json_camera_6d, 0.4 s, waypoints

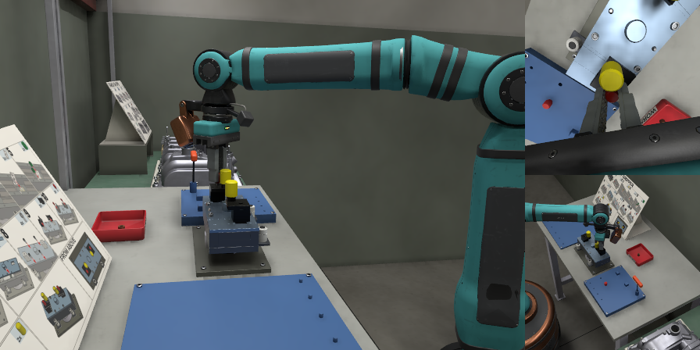R -100 0 917, -4 97 23, -49 19 -85, 16. Camera 1241, 3 -97 -23
{"arm": {"position": [-0.100, 0.000, 0.917], "rotation": [0.873, 0.144, -0.467, -0.487, 0.187, -0.853], "gripper": 0.016}}

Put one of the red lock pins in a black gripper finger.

{"arm": {"position": [-0.101, 0.010, 0.919], "rotation": [0.873, 0.144, -0.466, -0.487, 0.186, -0.853], "gripper": 0.000}}
